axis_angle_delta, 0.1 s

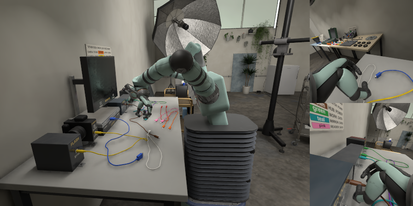R 652 -119 59, 58 -11 -81, -18 -98 0, 11, tips 12 22 90, 15 55 91, 5 37 55. L 441 410 142, 28 41 -87, 82 -57 0, 13, tips 14 -22 90, 14 -57 92, 5 -37 62. Base. Camera 292 1128 423, 11 -96 -27, -99 -11 -2

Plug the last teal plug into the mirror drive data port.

right position: -2.8 0.9 2.3; rotation: 0.01 0.18 0.98 3.0; gripper: 1.1; thumb: 0.1 0.1 0.1; index: -0.1 0.1 0.1; middle: 0.0 0.0 0.5
left position: 0.0 0.0 0.0; gripper: 1.3; thumb: 0.0 0.0 0.0; index: 0.0 0.0 0.0; middle: 0.0 0.0 0.0
base: 0.0 0.0 0.0
